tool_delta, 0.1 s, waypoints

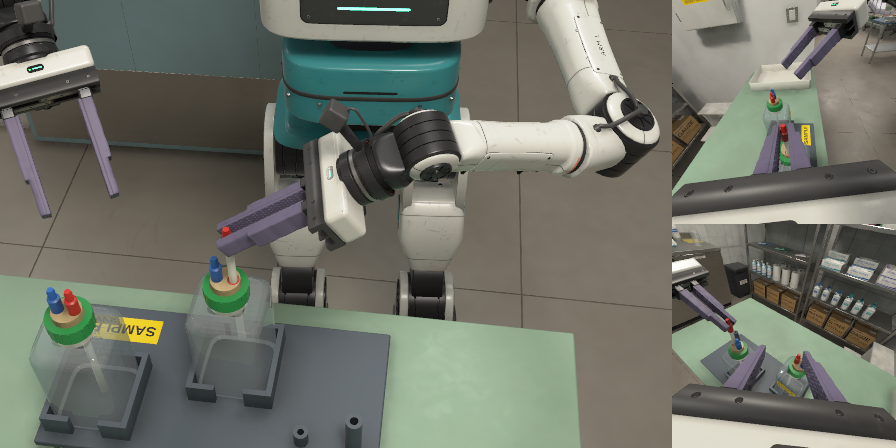R -297 748 693, 33 57 -75, -91 0 -40, 68. L -122 786 664, -85 52 -6, -7 0 100, 14. Camera 1088, 0 75 66, 100 0 0

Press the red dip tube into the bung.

R501499500500499500500 L453500529500501500486
